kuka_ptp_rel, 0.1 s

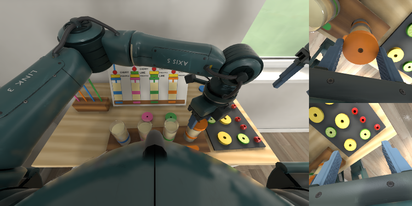R joints 111 84 -82 112 -76 116 -124, 337 -413 270, 0 0 -100, -43 -90 0, 72. L joints 100 -13 -90 92 -80 88 -50, 287 -154 158, 0 1 -100, 43 -90 -1, 58. Torso joints 428. Base. Head 0 50. Camera 106 0 471, 64 0 -77, 0 -100 0

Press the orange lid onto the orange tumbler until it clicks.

L: PTP_REL {A1 -0.18, A2 -0.02, A3 -0.22, A4 0.02, A5 -0.18, A6 -0.17, A7 0.02}
L: GRIP(48.2)
